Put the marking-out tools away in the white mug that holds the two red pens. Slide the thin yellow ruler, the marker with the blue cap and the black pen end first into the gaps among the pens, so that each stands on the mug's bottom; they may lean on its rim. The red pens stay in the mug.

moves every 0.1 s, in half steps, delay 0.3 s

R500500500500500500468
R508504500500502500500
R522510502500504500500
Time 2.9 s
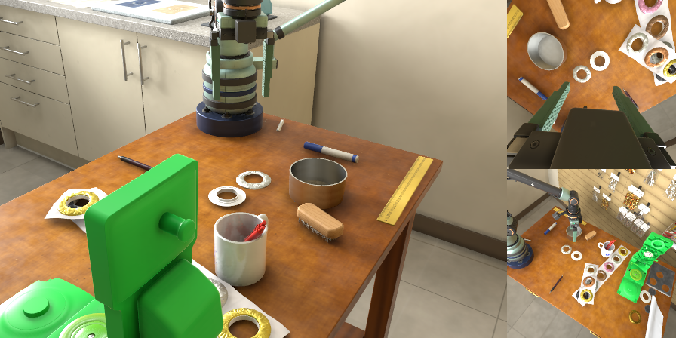C529 R497579460500600501402500479080

R544520505500506500500
R564528506500510500500
R585536507500516500500
R601544507500518500500
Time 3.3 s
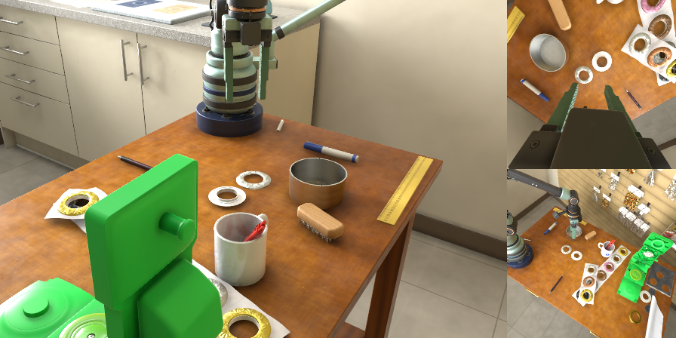C529 R502581460500600501402500481048

R611546510500520500500
R615546509498522500500
R615544509498524500500
R617546509498526500500
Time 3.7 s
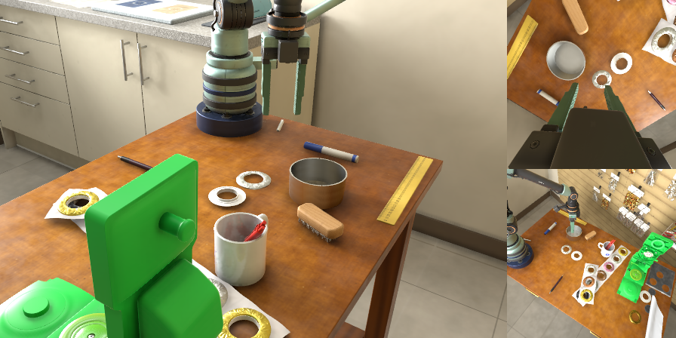C529 R522590462500600501400500494048

R615546509498528500500
R615546509498530500500
R615546509498532500500
R615550509498532500500
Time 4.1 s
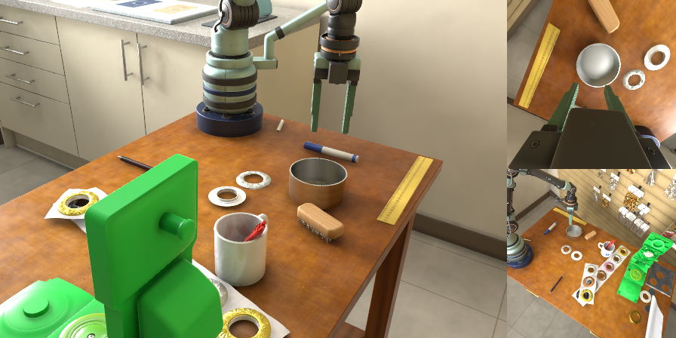C529 R546600464499600501401499512048

R612554508498532500500
R608558507499534498500
R593560507499530498500
R573560506499524498500
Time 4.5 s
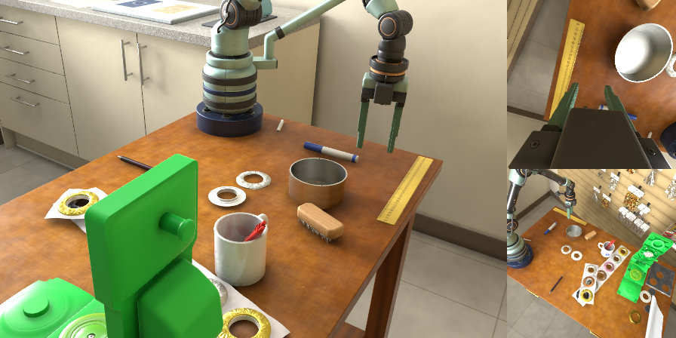C529 R570610466499600501406499534048

R547552502499516498500
R525542500
R509526498
R502510499500500500500
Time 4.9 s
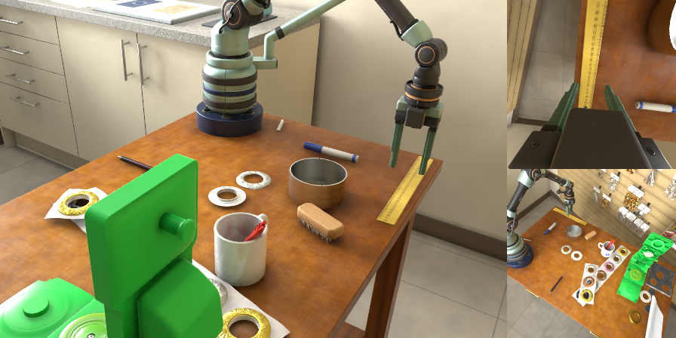C529 R585623468500600500414500551048

hold
R500500500
hold
R500504500
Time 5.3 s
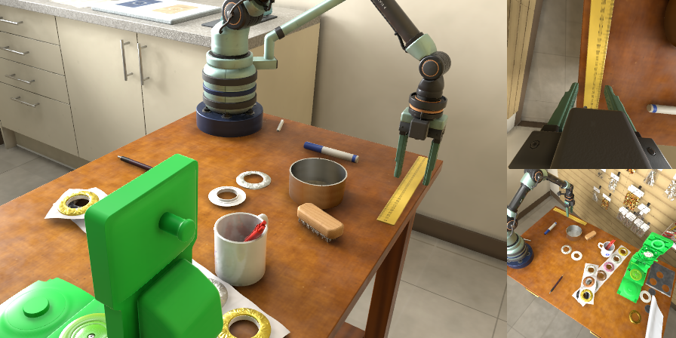C529 R586626468500600500414500551048

R502508500
R502510500
R502510500
R502512499
R500512498
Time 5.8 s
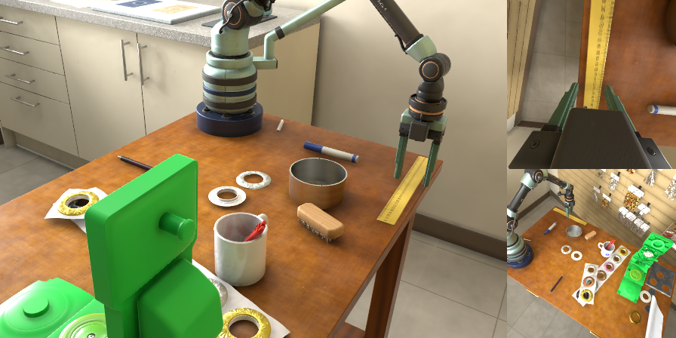C529 R586627468500600500414500551048

R500512500
R500512502
R500512500
R500500500
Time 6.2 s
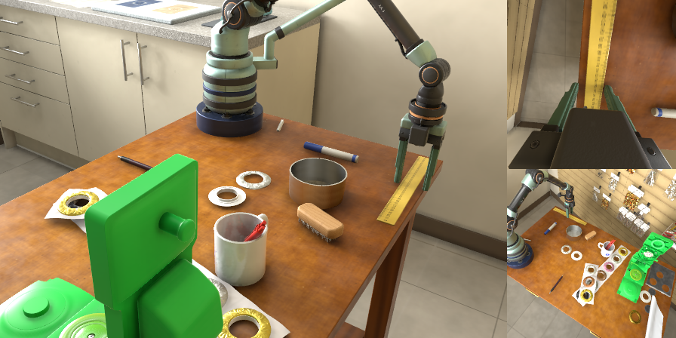C529 R587630468500600500414500551048

hold
hold
hold
hold
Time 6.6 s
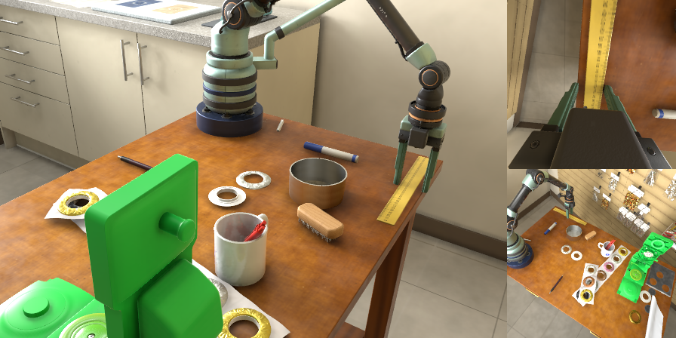C529 R587630468500600500414500551048

hold
R500500500500500500460
R500500500500500500460
R500500500500500500460
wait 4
R500500500498500500490
R500500500500500500490
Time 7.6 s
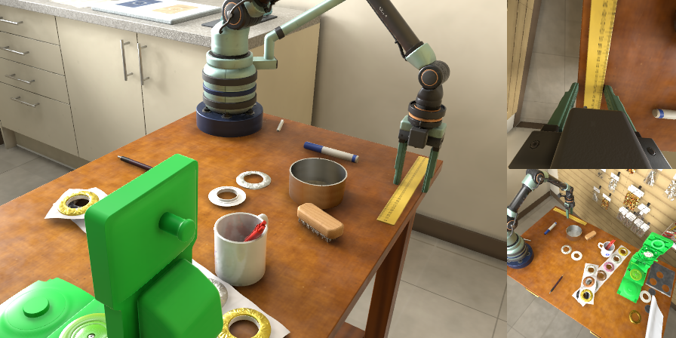C529 R587630468500600500414500551033

R500500500500500500490
hold
hold
R499484498
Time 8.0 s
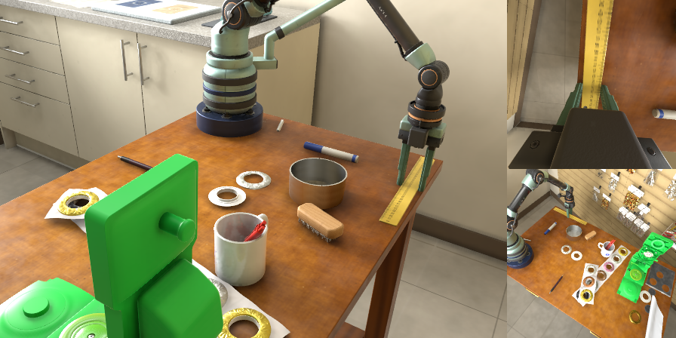C529 R587630468500600500414500551033

R495464495499500498500
R484440483495498495500
R469422469494496492500
R449414450488494489500
R434414434483492487500
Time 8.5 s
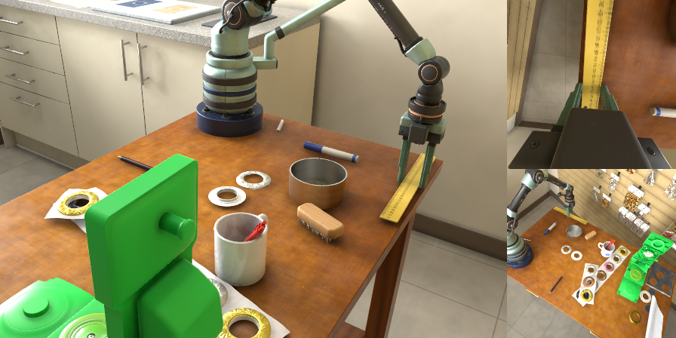C529 R586625467501600499414502551033

R424422425479492486500
R416428417474492487500
R411434413472490489500
R407438410469490492500
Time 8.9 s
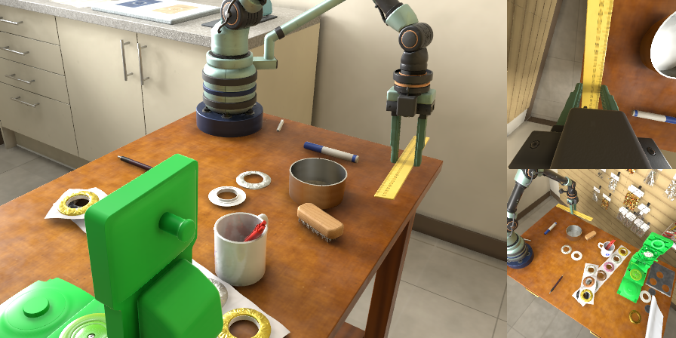C529 R575608456511599489412515546033

R404442407466490496500
R402446405465492499500
R400448405464492503500
R398450406464492505500
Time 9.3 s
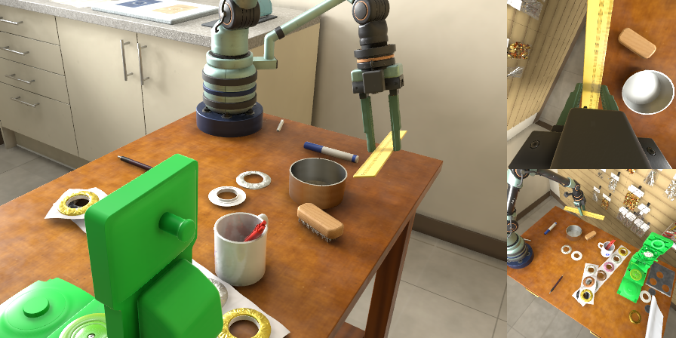C529 R557594438519593470411530535033

R396452406461494509500
R394454405460494512500
R394456405461494517500
R392460405462494521500
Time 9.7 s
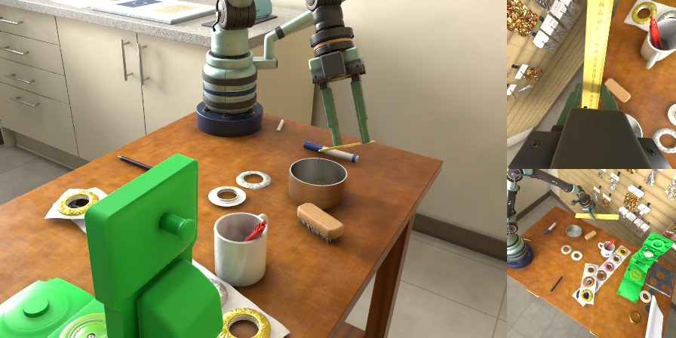C529 R540584421521584451409535522033

R392462405461494525500
R394466407462496528500
R404476414466498527500
R420488426473498524500
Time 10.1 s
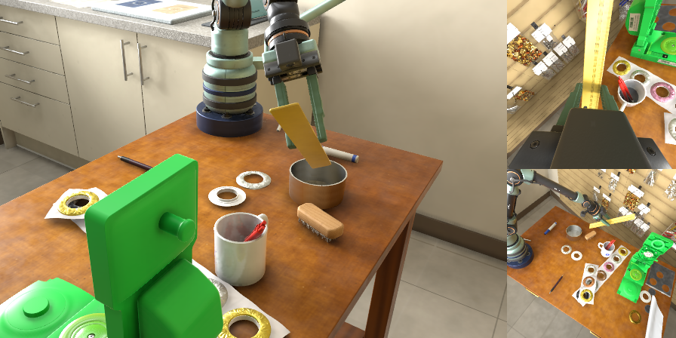C529 R516574399514567427404527507033

R445502447482500516500
R470510465489500510500
R486510482495500505500
R496504493
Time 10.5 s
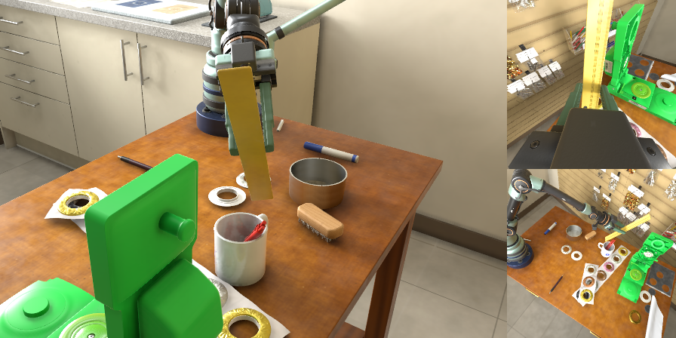C529 R498570383505551414401510500033

hold
hold
R500508502
R499516506
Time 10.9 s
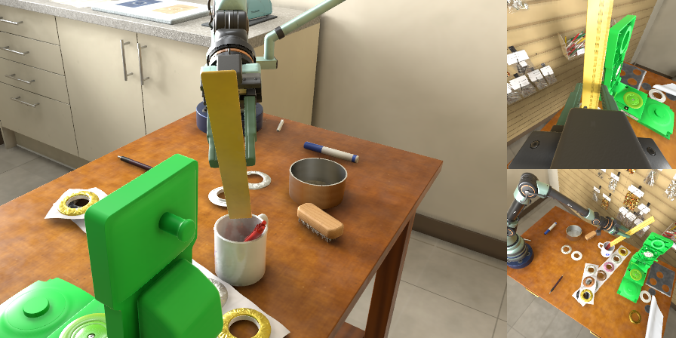C529 R496571379504549413400507500033

R496524509
R497532512
R498540516
R499544518
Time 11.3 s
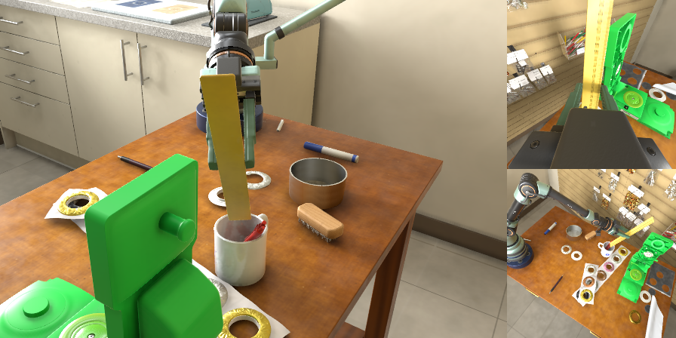C529 R495573380504549413400508500033

R499546518
R502548517
R502546515
R503540511
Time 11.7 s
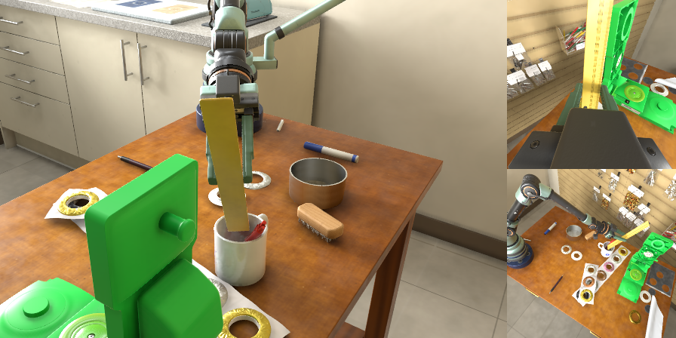C529 R495582384504549413400507500033

R502532507
R501524504
R500512502
hold
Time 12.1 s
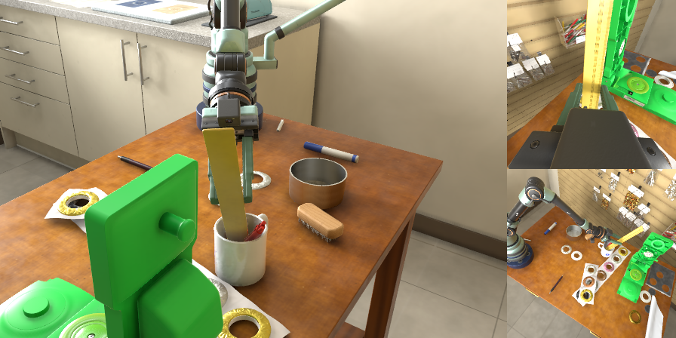C529 R495591386504549413400508500033

hold
R500502500
R500508500
R500512500
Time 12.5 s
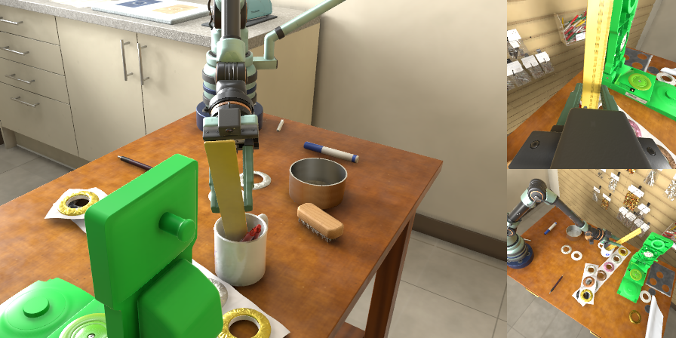C529 R495593387504549413400508500033

R500512502
R500510502498500500500
R500510502
R500512500
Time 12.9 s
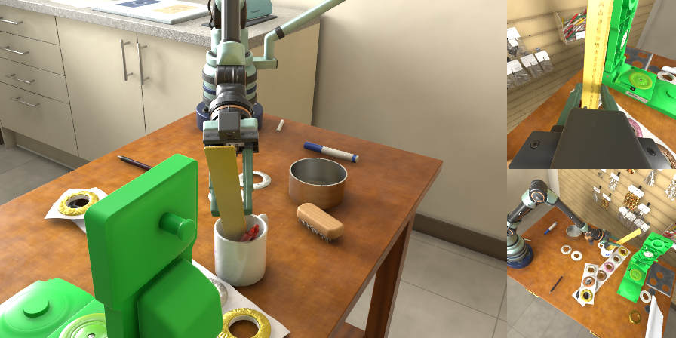C529 R495595387504549413400508500033

R500512502
R501510502
hold
R500500500500500500500
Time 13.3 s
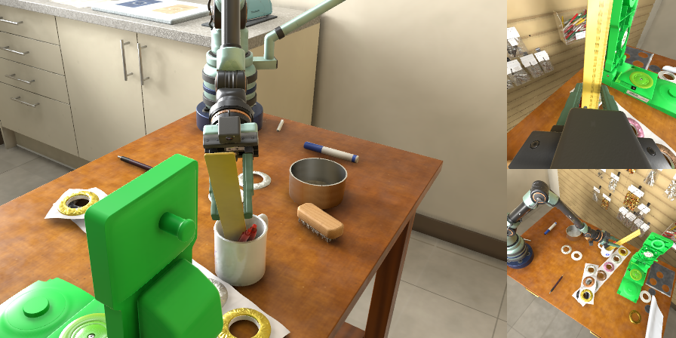C529 R495596387504548412400508500033

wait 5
R500500502502500500513
hold
hold
hold
hold
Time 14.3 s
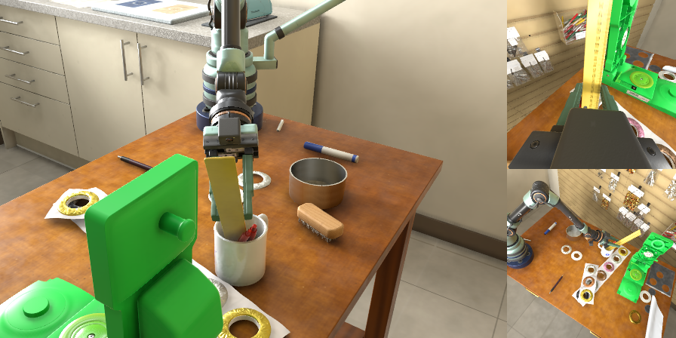C529 R495596387504548412400508500046

R500492508
R500482523
R501468544502500499500
R503456563506500500500
R516460584518496502500
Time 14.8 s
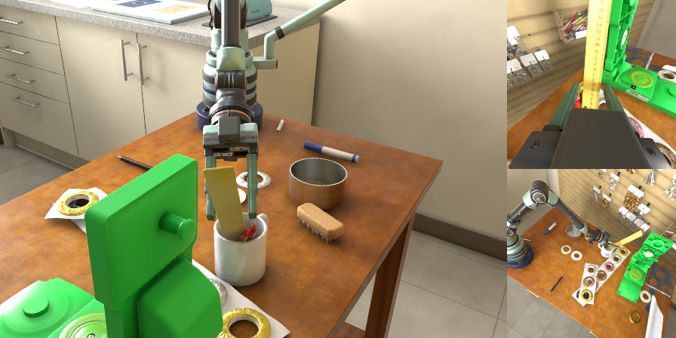C529 R495595389504548413400508500046

R537476604530490505491
R558496614535484507500
R570516615535480507500
R577530612535476509500
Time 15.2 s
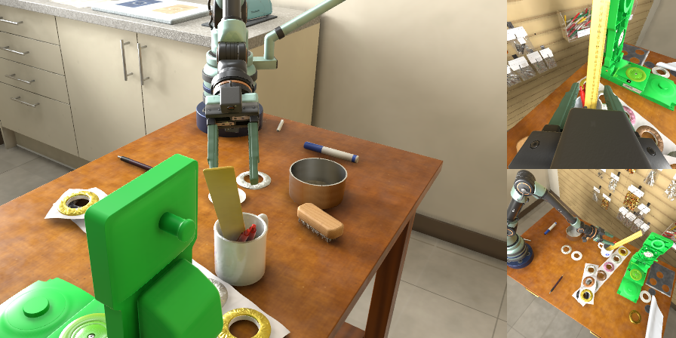C529 R498587403505556417400507498046

R581536611535474509500
R584536610534472511500
R585536612534470511500
R585536612532466512500
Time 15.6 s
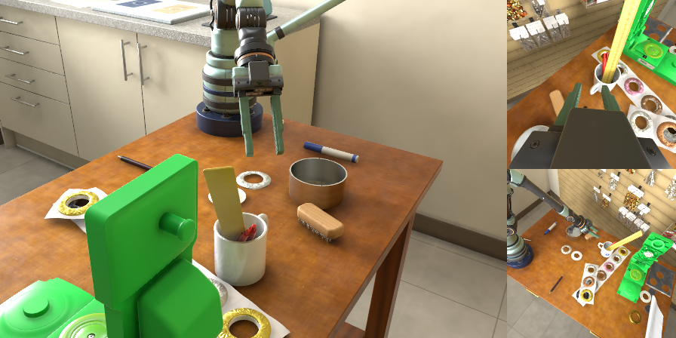C529 R509590424512573432401504487037

R585534612531464514500
R584532614531462516500
R584532614529460518500
R584534614528458520500
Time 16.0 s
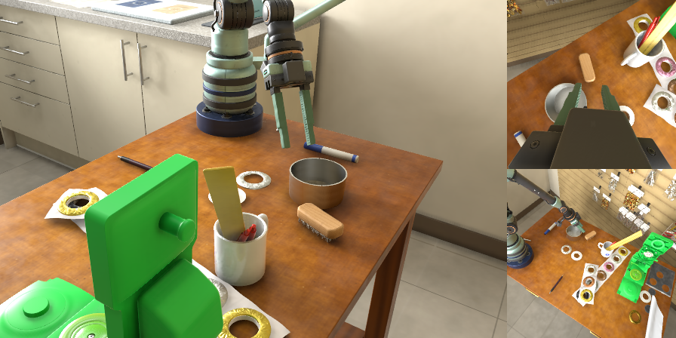C529 R525597447517587454406501467037

R584536614528456521500
R581544613526456521500
R576550608521456522500
R565560595518462519500
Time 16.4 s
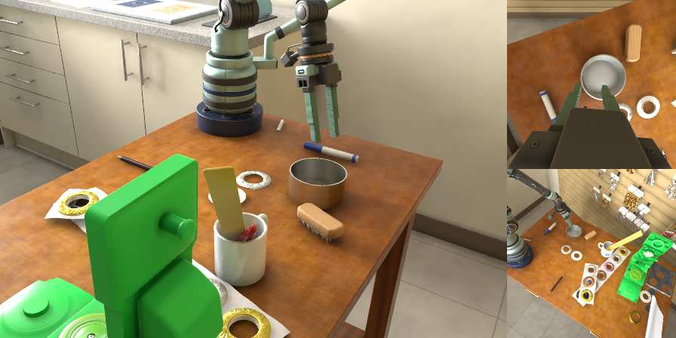C529 R543605472514597481421500439037

R550566572513470516500
R531562547508480510500
R517550523505490505500
R506532508
